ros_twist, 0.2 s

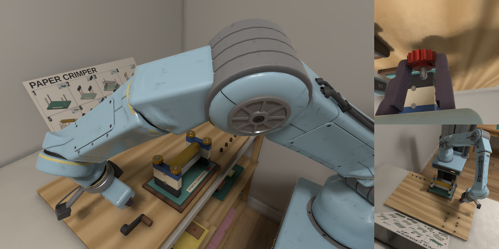R 538 304 862, 0 -37 -93, 100 1 0, 32. Camera 207 479 1277, 50 -69 -52, -81 -59 2

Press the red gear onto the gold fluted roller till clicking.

twist: {linear: {x: -0.002, y: -0.012, z: 0.207}, angular: {x: 0.65, y: 0.01, z: 0.00}}
gripper: {position: 0.000}
